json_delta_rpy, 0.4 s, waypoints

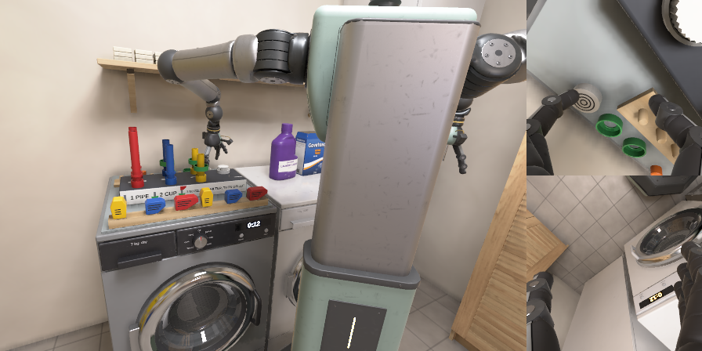R 325 -350 211, 0 -1 -100, 0 100 -1, 126, tips 0 -75 145, 23 74 147, 0 74 147, -23 74 147. L 516 558 101, 19 11 -98, -97 18 -17, 73, tips 0 46 145, 23 -102 129, 0 -44 147, -23 -101 131. Base. Camera -610 156 409, 95 12 -30, 15 -99 6

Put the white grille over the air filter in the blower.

{"right": {"position": {"x": 0.4, "y": -0.2, "z": 0.1}}, "left": {"position": {"x": 79.8, "y": 63.5, "z": -38.1}, "rotation": {"roll": 4.0, "pitch": 9.8, "yaw": -13.5}, "thumb": {"thumb_x": 0.0, "thumb_y": 0.4, "thumb_z": 0.0}, "index": {"index_x": 0.0, "index_y": -0.3, "index_z": -0.2}, "middle": {"middle_x": 0.0, "middle_y": 0.1, "middle_z": 0.2}, "ring": {"ring_x": 0.0, "ring_y": -2.4, "ring_z": -2.3}}}
